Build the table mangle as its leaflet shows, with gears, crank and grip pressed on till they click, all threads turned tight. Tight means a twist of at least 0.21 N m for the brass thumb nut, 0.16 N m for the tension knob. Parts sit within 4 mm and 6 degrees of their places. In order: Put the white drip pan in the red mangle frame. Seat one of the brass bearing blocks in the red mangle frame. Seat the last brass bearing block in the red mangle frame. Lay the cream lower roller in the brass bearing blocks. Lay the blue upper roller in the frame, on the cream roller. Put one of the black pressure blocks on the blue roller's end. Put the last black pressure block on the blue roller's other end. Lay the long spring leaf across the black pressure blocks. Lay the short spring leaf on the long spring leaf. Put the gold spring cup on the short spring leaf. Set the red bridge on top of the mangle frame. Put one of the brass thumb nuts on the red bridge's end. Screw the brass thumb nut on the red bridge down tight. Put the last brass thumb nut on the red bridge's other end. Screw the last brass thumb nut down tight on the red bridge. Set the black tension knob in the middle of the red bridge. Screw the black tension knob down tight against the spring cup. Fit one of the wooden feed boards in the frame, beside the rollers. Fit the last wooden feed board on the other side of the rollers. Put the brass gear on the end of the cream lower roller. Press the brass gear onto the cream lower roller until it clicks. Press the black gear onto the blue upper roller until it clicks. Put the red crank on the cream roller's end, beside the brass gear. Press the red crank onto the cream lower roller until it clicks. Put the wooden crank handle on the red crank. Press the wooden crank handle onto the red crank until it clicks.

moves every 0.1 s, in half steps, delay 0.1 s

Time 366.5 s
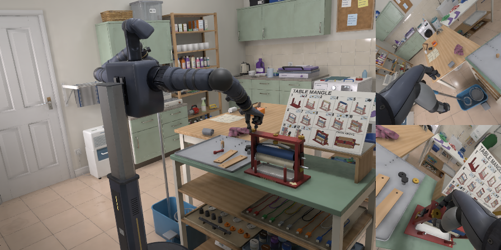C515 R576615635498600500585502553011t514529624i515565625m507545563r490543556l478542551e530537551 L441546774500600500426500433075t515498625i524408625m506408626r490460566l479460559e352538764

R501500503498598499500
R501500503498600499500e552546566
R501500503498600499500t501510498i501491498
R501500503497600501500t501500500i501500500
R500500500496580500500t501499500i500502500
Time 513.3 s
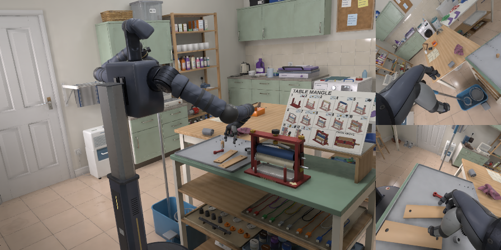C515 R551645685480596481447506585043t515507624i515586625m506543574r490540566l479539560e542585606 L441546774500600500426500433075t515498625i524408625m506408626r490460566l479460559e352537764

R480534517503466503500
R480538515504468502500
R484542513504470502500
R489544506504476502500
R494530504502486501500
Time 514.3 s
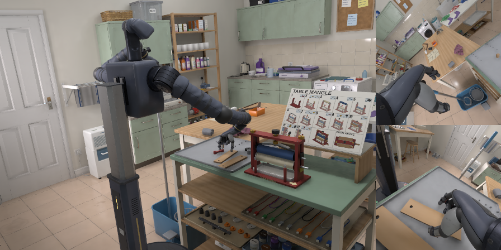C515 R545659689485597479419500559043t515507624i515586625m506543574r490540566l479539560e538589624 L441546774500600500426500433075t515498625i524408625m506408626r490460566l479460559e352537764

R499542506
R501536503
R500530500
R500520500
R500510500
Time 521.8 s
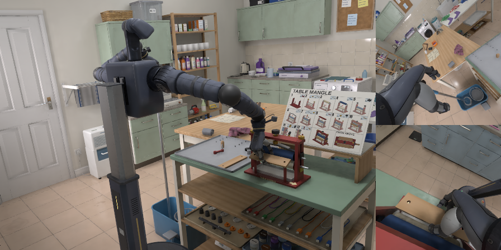C515 R588644604548588508433542438032t516512624i515573625m506545562r490543556l478542551e539555564 L441546774500600500426500433075t515498625i524408625m506408626r490460566l479460559e352537763

hold
hold
hold
hold
R500500500
R501504498
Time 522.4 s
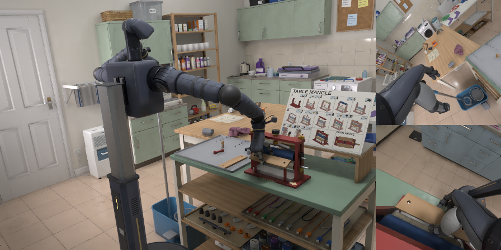C515 R587645604548588508433542438032t516512624i515573625m506545562r490543556l478542551e539556564 L441546774500600500426500433075t515498625i524408625m506408626r490460566l479460559e352537764

R501508498
R500508500
R500506500499500502500
R500506500496500505500
R499504502
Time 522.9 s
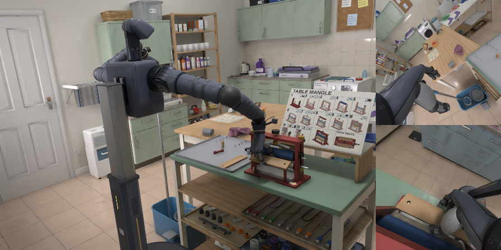C515 R588647604547588507433541438032t516512624i515573625m506545562r490543556l478542551e539556565 L441546774500600500426500433075t515498625i524408625m506408626r490460566l479460559e352537764

hold
R498502499499500502500
hold
hold
R500500500500500500500
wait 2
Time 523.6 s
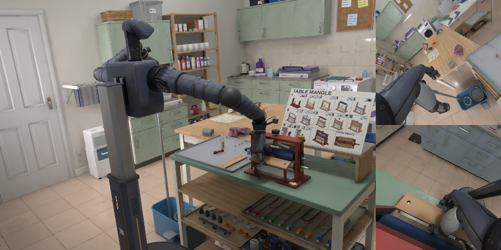C515 R588647604545589506432539437032t516512624i515573625m506545562r490543556l478542551e540558566 L441546774500600500426500433075t515498625i524408625m506408626r490460566l479460559e352537764

hold
Rt500515498i501487497
Rt500503500i500498500
Rt500499500i500501500
Rt500498500i500502500
Rt500497500i500503500
Rt500496500i500504500
hold
Rt500501500i500505500m500499504r500499502l500499501
R500498500t499503500m500499505
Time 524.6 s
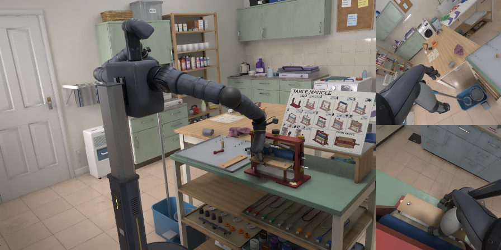C515 R588647604545589506432539438040t516507624i515578625m506545562r490543556l478542551e540558566 L441546774500600500426500433075t515498625i524408625m506408626r490460566l479460559e352537764

R498494499m500499506r500497503l501498505
R497488497m500500506r500499505l500499504
R497486497t500502500i500501500m500500505r500499504l500499503
R499488497m500500504l501498503
R498492499m500499503r500500502l501499503
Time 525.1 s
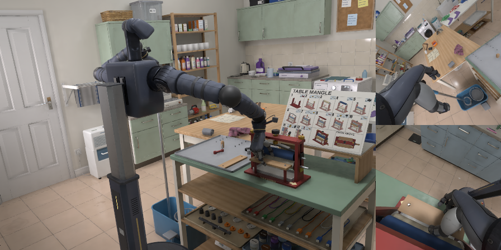C515 R587645603545589506432539437038t515510624i515582625m506544571r490541561l478540555e539556565 L441546774500600500426500433075t515498625i524408625m506408626r490460566l479460559e352537764

Rr500500502
Rm500500501r500500502
Rr500500502l500500502
R498492499r500500502
R493472495r500500502
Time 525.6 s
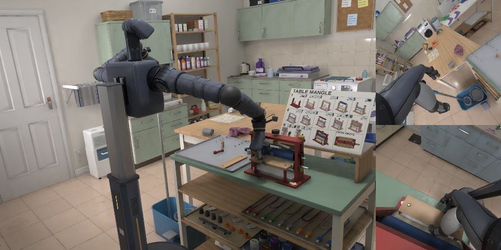C515 R587644603545589506432539437037t515511624i515582625m506544574r490540565l479539559e539556564 L441546774500600500426500433075t515498625i524408625m506408626r490460566l479460559e352537764

R490450489
R485434485
R482430481499496497500t500497500i500504500
R481434479499486493500
R485448478500476489500t500497500
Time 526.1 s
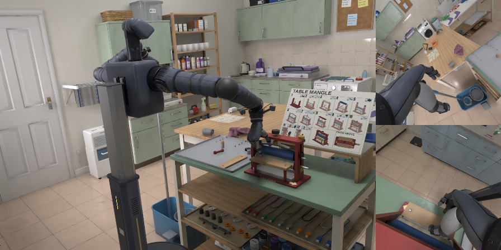C515 R583629600547588507435540436039t515510624i515584625m506544574r490540566l478539560e536547558 L441546774500600500426500433075t515498625i524408625m506408626r490460566l479460559e352537764

R490468478499470487500
R494484478498468484500
R499490478501468483500
R500492474499468482500
R500492474497468481500
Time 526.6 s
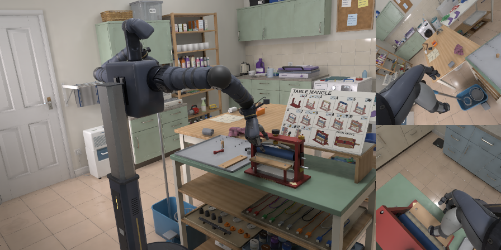C515 R582622594555581521461547421042t515508624i515586625m506544574r490540566l478539560e528534550 L441546774500600500426500433075t515498625i524408625m506408626r490460566l479460559e352537764

R502494475497470481500
R504492476496470483500
R504492476494468482500
R504492476493468482500
R504492476492470483500
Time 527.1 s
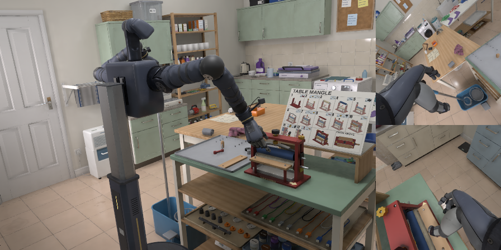C515 R583619588560572535495548412042t515508624i515586625m506544574r490540566l478539560e522524546 L441546774500600500426500433075t515498625i524408625m506408626r490460566l479460559e352537764

R506492476490470483500e480480491
R508490477490470483500e480484491
R507490479489470484500e482484492
R506490481487470486500
R508490482486470483500
